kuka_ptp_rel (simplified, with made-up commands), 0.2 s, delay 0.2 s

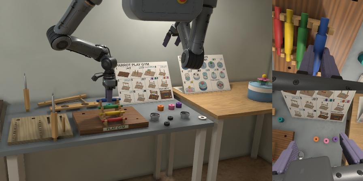R joints -6 -8 6 139 22 -107 -48, 408 -257 435, 47 17 -87, 34 -94 0, 94. L joints 29 36 -72 97 -68 -49 47, 299 161 135, 0 1 -100, 100 6 0, 19. Torso joints 739. Base. Camera -1145 481 615, 91 -30 -28, -31 -95 3

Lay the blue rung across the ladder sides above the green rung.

L: GRIP(33.4)
